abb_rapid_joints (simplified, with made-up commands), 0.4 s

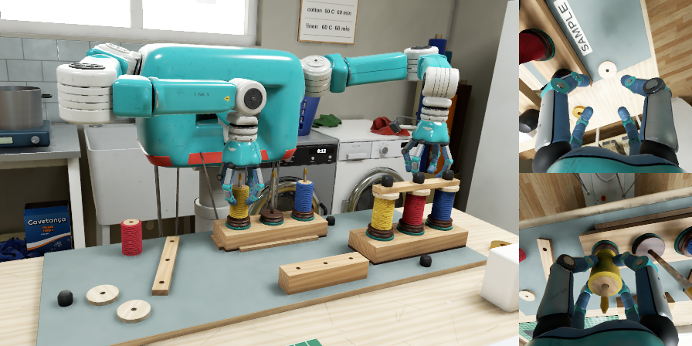R joints 82 32 -74 115 86 -90 62, 334 -53 117, -1 -1 -100, 81 59 -1, 33, tips 0 -23 122, 22 0 123, 0 23 122, -24 0 122. L joints 63 92 -63 116 -82 82 -120, 381 410 156, -1 -1 -100, -94 -35 1, 60, tips 0 37 123, 37 0 123, 0 -36 123, -37 0 123. Torso joints 486. Base. Camera 1123 -358 422, -88 39 -28, 39 92 5
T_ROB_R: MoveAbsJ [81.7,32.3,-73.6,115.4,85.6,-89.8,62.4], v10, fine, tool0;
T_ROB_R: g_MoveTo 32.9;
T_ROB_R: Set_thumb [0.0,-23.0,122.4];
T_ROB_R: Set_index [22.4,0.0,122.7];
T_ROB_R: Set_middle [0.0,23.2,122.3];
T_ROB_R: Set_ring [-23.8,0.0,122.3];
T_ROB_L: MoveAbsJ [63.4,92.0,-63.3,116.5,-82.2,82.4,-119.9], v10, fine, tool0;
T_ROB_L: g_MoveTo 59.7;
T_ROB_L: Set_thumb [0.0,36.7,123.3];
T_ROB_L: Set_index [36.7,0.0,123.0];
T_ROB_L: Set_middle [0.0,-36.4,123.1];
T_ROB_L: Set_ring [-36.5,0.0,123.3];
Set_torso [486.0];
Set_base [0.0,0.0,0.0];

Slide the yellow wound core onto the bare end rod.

T_ROB_R: MoveAbsJ [81.5,32.1,-74.0,115.3,85.2,-89.4,62.4], v10, fine, tool0;
T_ROB_R: g_MoveTo 41.0;
T_ROB_R: Set_thumb [0.0,-28.1,123.0];
T_ROB_R: Set_index [27.4,0.0,123.1];
T_ROB_R: Set_middle [0.0,28.2,122.7];
T_ROB_R: Set_ring [-28.9,0.0,122.7];
T_ROB_L: g_MoveTo 59.9;
T_ROB_L: Set_thumb [0.0,36.2,123.5];
T_ROB_L: Set_index [36.5,0.0,122.9];
T_ROB_L: Set_middle [0.0,-36.5,123.0];
T_ROB_L: Set_ring [-36.6,0.0,123.3];
Set_base [0.2,0.0,0.0];
